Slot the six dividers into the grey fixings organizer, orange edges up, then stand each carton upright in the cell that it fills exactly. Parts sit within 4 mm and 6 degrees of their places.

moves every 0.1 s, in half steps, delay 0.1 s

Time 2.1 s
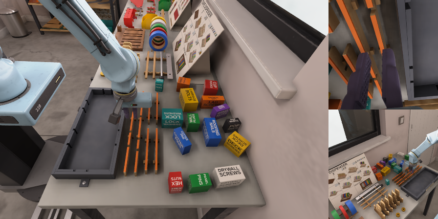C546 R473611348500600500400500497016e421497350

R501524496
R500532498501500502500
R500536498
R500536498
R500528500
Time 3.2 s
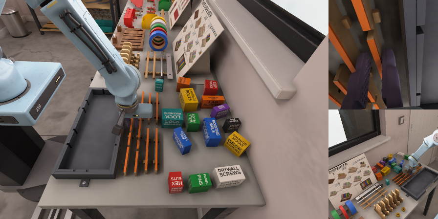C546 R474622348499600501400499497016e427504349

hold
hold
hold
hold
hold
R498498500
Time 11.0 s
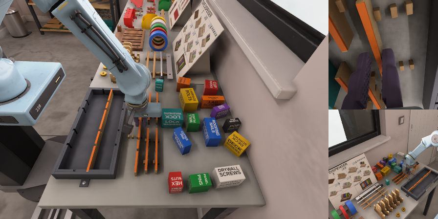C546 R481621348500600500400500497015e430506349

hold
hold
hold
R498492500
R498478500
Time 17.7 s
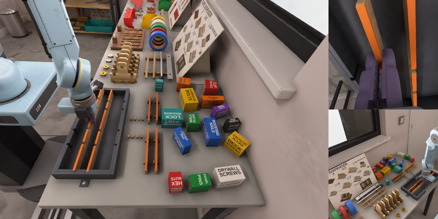C546 R441618346499600500600501502005e420491371

R500512500500500498500
R500510500500500498510
R500506500500500500509
hold
hold
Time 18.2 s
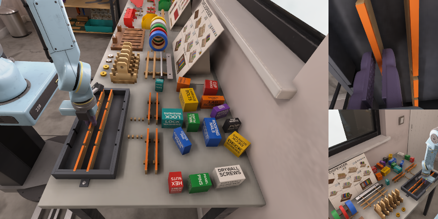C546 R441620346499600500600501502015e421493369

hold
hold
R504482501
R508466502
R507464504
R511468505
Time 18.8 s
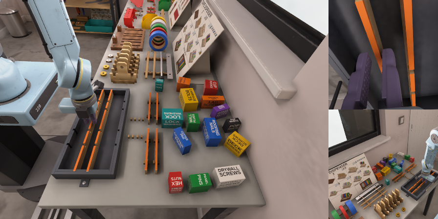C546 R442616347499600500600501502015e419491371

R531460518
R554456533
R579470550
R597488560
R604498564
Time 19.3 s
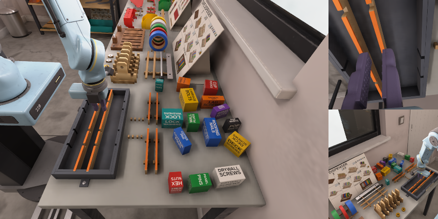C546 R453606354499600500600501502015e417489384

R602502564502498500500
R591508557
R579514550
R555518536
R532520520
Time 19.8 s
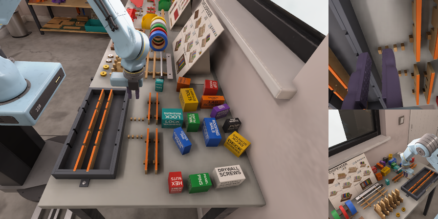C546 R479608370498600500600502503015e426500396

R513512507
R504504501
hold
hold
R510504500
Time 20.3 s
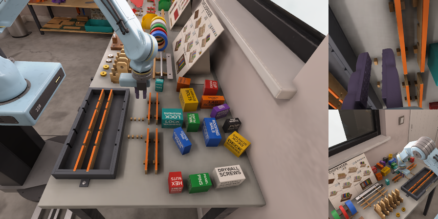C546 R483610373499600500600501503015e429504397

R521512499
R530524497
R534532496
R523538497
R511538498
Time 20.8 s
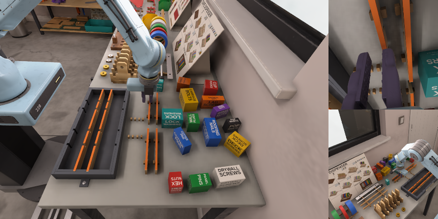C546 R490616373499600500600501503015e434510397

R502528500499500498500
R500518500499500498485
R500510500
R500504500
hold
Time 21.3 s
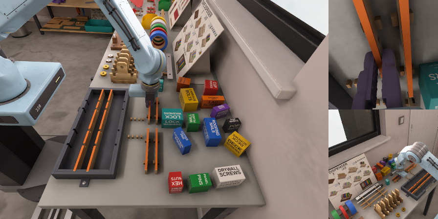C546 R490622372500600499600500503006e437514397

hold
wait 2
R500492500
R500480500
R500456500500500500500
R500434500
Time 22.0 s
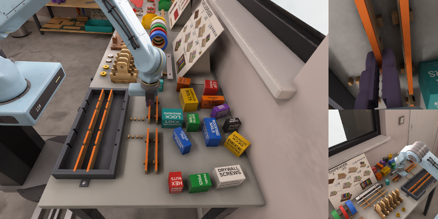C546 R490620373500600499600500503005e436513397

R496424499500496500500
R488430497500488498500
R469452491501468496500
R450476486500450492500
R432490484503432488500
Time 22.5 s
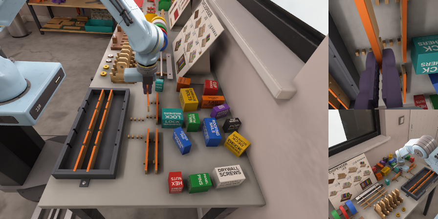C546 R487603372501600500599499515005e427501395

R419496485505420489500
R414498481505416489500
R414500481507414489500
R414500483510414492500
R415500484510418494500
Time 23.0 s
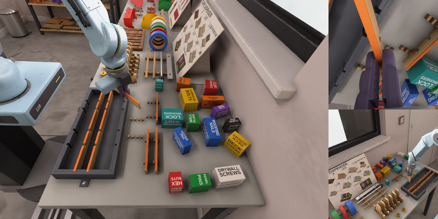C546 R465602367509599510562487577005e413486375

R423502486510424494500
R431506488511434497500
R451524490508452500500
R470542495504472501500
R488542497502488500500
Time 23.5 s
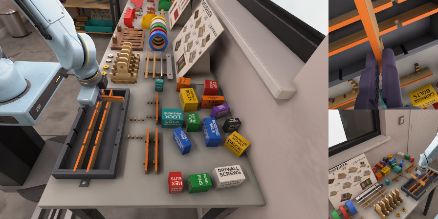C546 R446604363502597524503476597005e405483356

R496526499
R500512500
R500504500
hold
hold
